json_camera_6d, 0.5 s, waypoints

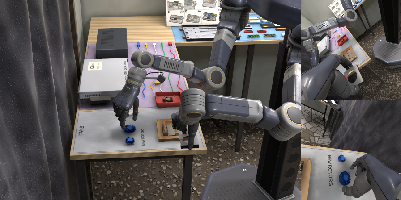R -78 81 1507, 0 85 52, -55 44 -71, 36, tips 14 11 124, 15 82 125, 6 43 74, -10 40 66, -21 39 59. L 124 126 1318, 0 85 53, 7 52 -85, 51, tips 15 -14 124, 23 -80 125, 6 -80 125, -10 -43 56, -22 -42 51. Base. Camera 896, 0 -85 -52
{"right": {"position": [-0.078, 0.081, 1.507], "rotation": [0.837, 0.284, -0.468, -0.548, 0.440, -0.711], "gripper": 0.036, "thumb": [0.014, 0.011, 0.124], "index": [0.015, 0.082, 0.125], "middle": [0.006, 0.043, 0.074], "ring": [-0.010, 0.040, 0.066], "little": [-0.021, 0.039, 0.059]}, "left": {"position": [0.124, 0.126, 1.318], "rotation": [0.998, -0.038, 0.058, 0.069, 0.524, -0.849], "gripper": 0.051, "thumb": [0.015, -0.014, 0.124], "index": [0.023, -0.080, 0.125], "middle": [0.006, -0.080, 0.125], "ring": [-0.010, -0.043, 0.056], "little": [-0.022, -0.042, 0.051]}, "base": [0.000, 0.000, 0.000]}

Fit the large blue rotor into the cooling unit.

{"right": {"position": [-0.078, 0.101, 1.520], "rotation": [0.836, 0.284, -0.469, -0.548, 0.439, -0.712], "gripper": 0.026, "thumb": [0.014, 0.019, 0.124], "index": [0.015, 0.073, 0.125], "middle": [0.006, 0.044, 0.074], "ring": [-0.010, 0.040, 0.065], "little": [-0.021, 0.039, 0.059]}, "left": {"position": [0.124, 0.126, 1.318], "rotation": [0.998, -0.038, 0.058, 0.069, 0.524, -0.849], "gripper": 0.036, "thumb": [0.019, -0.060, 0.108], "index": [0.021, -0.056, 0.121], "middle": [0.005, -0.056, 0.118], "ring": [-0.011, -0.043, 0.056], "little": [-0.022, -0.042, 0.051]}, "base": [0.000, 0.000, 0.000]}
